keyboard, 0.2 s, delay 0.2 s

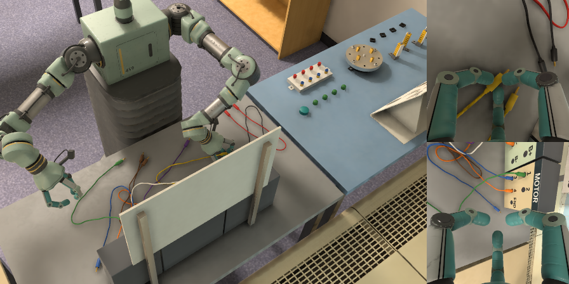R -388 1229 715, 53 83 -20, 8 -28 -96, 27, tips 0 -22 133, 19 11 132, -19 10 133. L 102 1460 1067, 55 82 13, 80 -57 18, 16, tips 0 15 133, 14 -7 133, -15 -8 133. Base. Camera 2317, 3 79 61, 100 -3 0

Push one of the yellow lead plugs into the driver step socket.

R> x1 L> x16 thumb 0 -1 -2 index 0 0 -3 middle 0 0 -2
